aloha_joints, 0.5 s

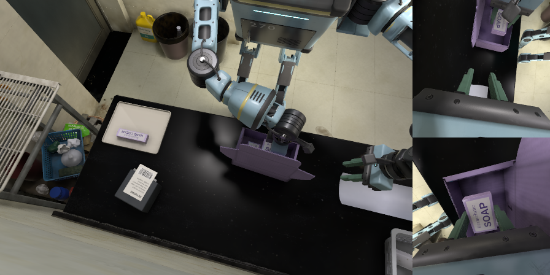R joints 109 -6 -91 68 81 -87 -13, 501 101 90, 0 0 -100, 100 -5 0, 55. L joints 114 56 -81 84 110 -85 -66, 558 305 200, -2 -42 -91, -100 7 0, 35. Torso joints 388. Base. Camera 845 -9 941, -35 -16 -92, -28 96 -5
[1.985, 0.975, -1.406, 1.471, 1.912, -1.479, -1.146, 0.31, 1.900, -0.108, -1.581, 1.183, 1.420, -1.517, -0.227, 0.50, 0.388, 0.000, 0.000, 0.000]

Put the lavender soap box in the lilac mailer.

[1.985, 0.975, -1.406, 1.472, 1.912, -1.479, -1.146, 0.31, 1.817, -0.126, -1.655, 1.118, 1.369, -1.416, -0.252, 0.47, 0.388, 0.000, 0.000, 0.000]
